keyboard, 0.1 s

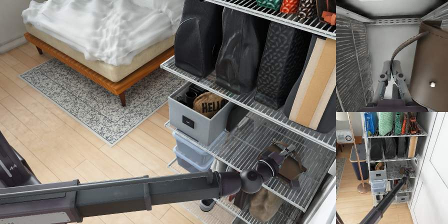R 385 767 593, 81 -5 58, 5 100 2, 3. Camera 902, -2 70 72, 100 4 0

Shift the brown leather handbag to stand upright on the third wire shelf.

> r3 i1 l1 x3
